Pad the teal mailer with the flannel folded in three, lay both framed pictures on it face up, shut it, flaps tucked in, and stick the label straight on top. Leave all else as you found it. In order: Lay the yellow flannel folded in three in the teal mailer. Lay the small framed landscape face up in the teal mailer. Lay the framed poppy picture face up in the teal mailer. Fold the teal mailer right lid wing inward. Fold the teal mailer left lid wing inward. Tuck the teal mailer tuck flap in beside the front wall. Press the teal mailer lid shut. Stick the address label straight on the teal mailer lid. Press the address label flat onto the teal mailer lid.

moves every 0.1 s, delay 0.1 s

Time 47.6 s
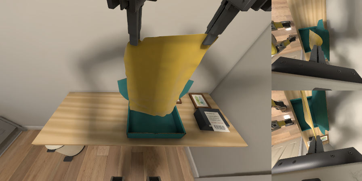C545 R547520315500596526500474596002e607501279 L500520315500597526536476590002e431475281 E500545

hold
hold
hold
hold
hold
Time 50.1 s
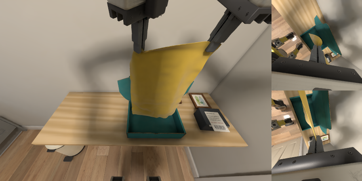C545 R549524313500596526501474596002e611500274 L503525314500596526572482567002e433478284 E500545

R502511497499500500500 L501511497499510503500
R501517495 L500516495499505502500
R501525493499500499500 L499522494499502501500
R501530492498500499500 L499526493
R500532492498500500500 L499530493498500500500
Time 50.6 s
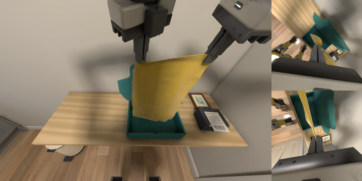C545 R550532311500597525501475597002e614503272 L504532312500597525582485555002e432480286 E500545

R501532495 L499532494
R501531502500500500500 L499531500
R501530511502500500500 L499530507501500501500
R501528518503500500500 L499529513503500501500e504508506
R501526521504500500500 L499527518504500500500e504507506
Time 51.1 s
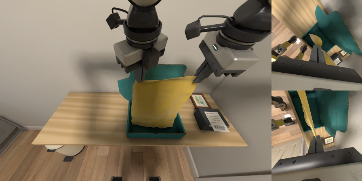C545 R550549311500597525501475597002e617511272 L504548311500597524582486555002e433486291 E500545

R501525522505500499500 L499526521504500500500
R500524523505500499500 L499525522504500501500
R501525524505500500500 L499525522505500501500
R501523522505500500500 L499523521505500500500
R501514513 L499515513
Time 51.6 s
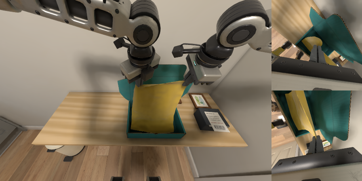C545 R551562323500595532501468595002e616517276 L504562322500595532582482554002e435491295 E500545

hold
hold
L499500500
R501500501
R501503502 L499503501
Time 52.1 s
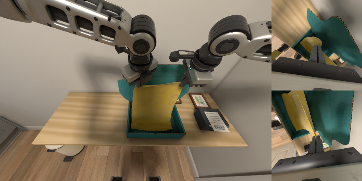C545 R551566326500594535501465594002e616518277 L504566325501594534582480553002e435493297 E500545

R501514503 L499513504
R501524502 L499523506501500501500
R501527493499500500500 L499528499500500501500e506509505
R501526482497500500500 L499527489498500500500e505508504
R501525475495500500500 L499525481496500500500e504507504
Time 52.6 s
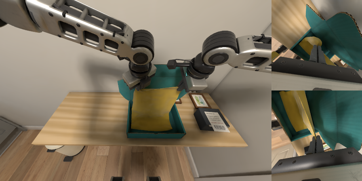C545 R551574325500594534501466594002e616522276 L504574326500594534583480553002e437496298 E500545

R500525475494500499500 L498525478495500500500e504509505
R500525475494500499500 L498525476495500501500
R500524475495500500500 L498525475495500501500
R501524475495500500500 L499525475494500501500
R501525475494500500500 L499525475494500501500
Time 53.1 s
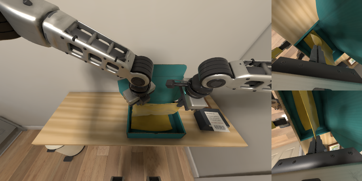C545 R550587312500597525501475597002e618527275 L504587315501596527583485554002e440501301 E500545

R500525475494500500500 L498525476494500500500
R500525478495500500500e501507500 L498525477495499500500
R501527487496500500500 L498525481496500501500
R501527498 L499526489497500501500e510512504
R501525512500500499500 L499526502e507514504
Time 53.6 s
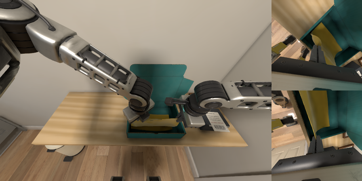C545 R550601301500599517501483599002e619532274 L504600303500598518583490556002e443509304 E500545

R501523522502500499500 L499525514501500500500e505516504
R501522526503500500500 L498523522503500500500
R501521527504500500500 L499522525504500501500
R502521527505500500500 L499522526504500501500
R501522526506500500500 L498522526505500500500
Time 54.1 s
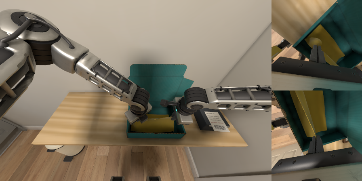C545 R550613312500598520501480598002e615537279 L504613310500598520583488555002e446517306 E500545

R501524525507500499500 L499522526506500500500e499524503
R502525524508500499500 L499523525507500501500e494534503
R502525524508500500500 L499523525508500500500
R501524522508500500500 L498522524509500500500e493535499
R501521518506500499500 L499519520507500500500
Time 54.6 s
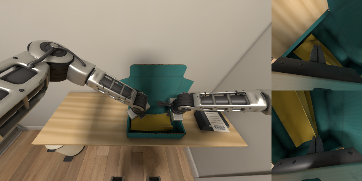C545 R551626325500595532501468595002e611544282 L504625324501595531583482554002e445531307 E500545

R501517513 L498515515504499500500
R502510506502501500500 L499508508502500501500
L499503502501500501500
L498501500
hold
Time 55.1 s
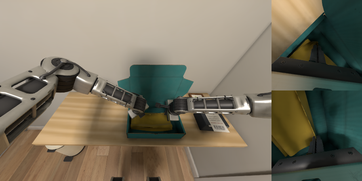C545 R551634331500593538501462593002e608548284 L504632330501593537583479552002e445540307 E500545

R501500501500500499533 L498501500500500501533
hold
L500500500
hold
hold
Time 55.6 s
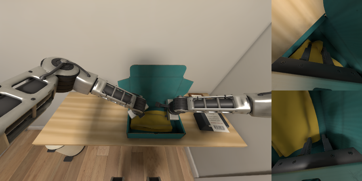C545 R551633332501592538501462592034e608548284 L504632331500593537583479552035e445540307 E500545

hold
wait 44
R500501497 L500496499
R500489495 L500482497
R501474494499500501500 L500467495500501500500
R502460494499502502500 L497455494499507502500
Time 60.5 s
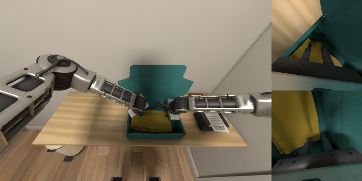C545 R551630330501593538501462593035e609547284 L504627329500593538583479552035e444538307 E500545

R506455494499506505500 L492452494499515505500e486458498
R516463496498515511500e522482476 L486461497498525508500
R527474499496522516500e523484469 L481472500497532511500
R534484503497526518500e523488464 L477477503497534512500
R539494505498527516500 L475481502497534513500
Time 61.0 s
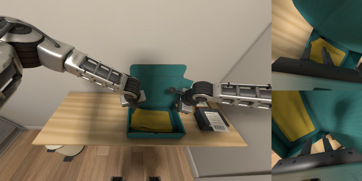C545 R560610329492593535531469590035e619537273 L497606328502594534599492514035e435518306 E500545

R544501510498528514500 L474480502498535512500
R546508515497529512500 L473480502498535512500
R546513521497528509500 L472481502498535512500
R545516524497526507500 L472481502498535512500
R545516526498525506500 L471481502499535511500e476485484
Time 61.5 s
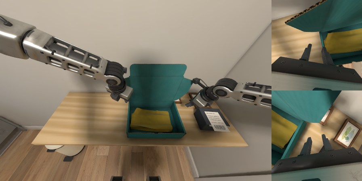C545 R584613336490593536578485561035e626536260 L482594329502596529586513451035e421507299 E500545

R544515527498525505500 L471482502499535511500e476486483
R544514527498525504500 L471481502499536511500e476489482
R544513527498524504500 L471482502499535511500
R541512526499523504500 L473483502499532510500
R537511523499521504500 L476485501499528509500e476506486
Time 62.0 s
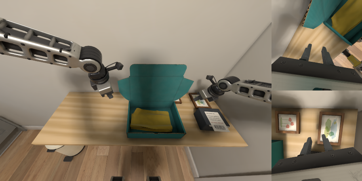C545 R608621351497594535598496519035e623539266 L466584330501596526534525409035e407501290 E500545

R531509519499518503500 L481488501500524508500e480509489
R524506514500514501500 L485491501500519506500e487503490
R513504507500507500500 L492495500500510503500
R504501502500502500500 L497498500
hold
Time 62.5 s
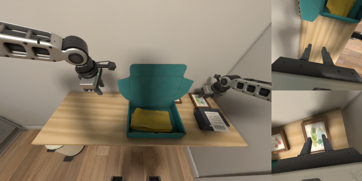C545 R621624359502594534600500494035e617543274 L458579330500597526500526403035e398502283 E500545

hold
R500500499500500500540
R500500499500500500540
R500500500500500500540
R500500500500500500535
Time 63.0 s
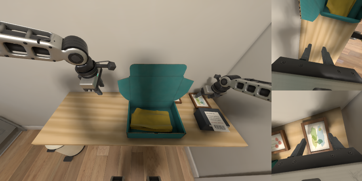C545 R621624359502594534600500494080e617543274 L458579330500597526500526403035e398502283 E500545

hold
hold
R500502500
R499507500
R499512500500499500500
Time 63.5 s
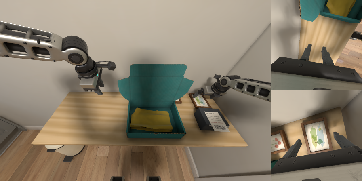C545 R621625359502594534600500494110e617543274 L458579330500597526500526403035e398502283 E500545

R499514500
R499515500
R499514500
R500512500
R500509500
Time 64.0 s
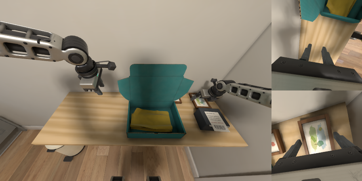C545 R620633358502594534600500495110e615547276 L458579330500597526500526403035e398502283 E500545

R500506500
R500503500
hold
hold
R500500500500500499488
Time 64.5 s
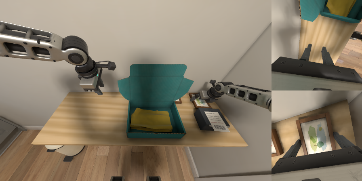C545 R620635358502594534600500495110e614549276 L458579330500597526500526403035e398502283 E500545

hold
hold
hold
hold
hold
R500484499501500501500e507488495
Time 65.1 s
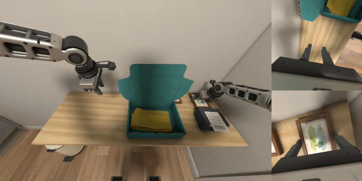C545 R620635358502594534600500495104e614549276 L458579330500597526500526403035e398502283 E500545

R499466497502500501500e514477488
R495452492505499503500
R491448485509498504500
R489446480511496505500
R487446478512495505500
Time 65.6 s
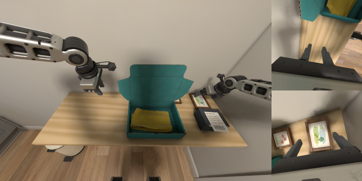C545 R618617355499591542600503496105e623539266 L458579330500597526500526403035e398503284 E500545

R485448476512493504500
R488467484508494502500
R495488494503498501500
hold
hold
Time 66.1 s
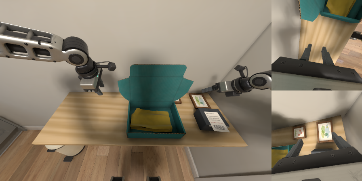C545 R612596346490583555600508505098e630533247 L458579330500597526500526403035e398503284 E500545

hold
R504514506494501500512
R508530513487502499500
R510541518482503498500
R512545519481504497500
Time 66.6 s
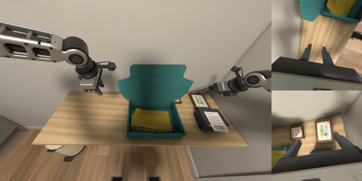C545 R614602349491587548600509503110e628535254 L458579330500597526500526403035e398503284 E500545

R510541517483504496500
R508534513486504496500
R507526509490504496500
R506519507493503496500
R503511504496502497500
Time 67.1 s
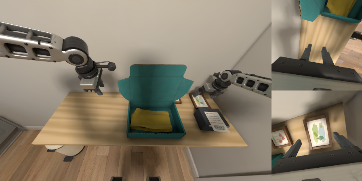C545 R619623357499598521600503494110e615544278 L458579330500597526500526403035e398502283 E500545

hold
hold
R501499500
R501500500
R500503500
